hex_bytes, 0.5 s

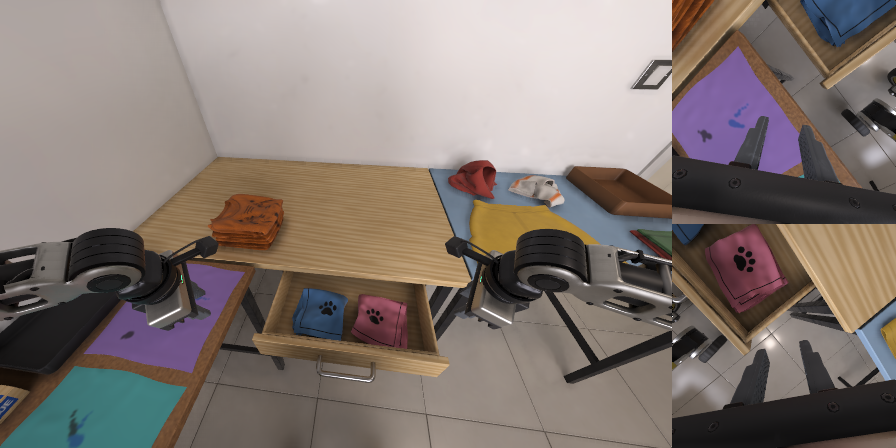R 257 416 228, 0 96 26, 51 -22 83, 36. L -268 411 224, 0 97 26, 51 22 -83, 36. Base. Head 0 42. Camera 1329, 0 67 74, 100 0 0

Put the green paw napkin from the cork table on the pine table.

800800800800800800AC67F9806801800800800AC45D77B2B4C800800
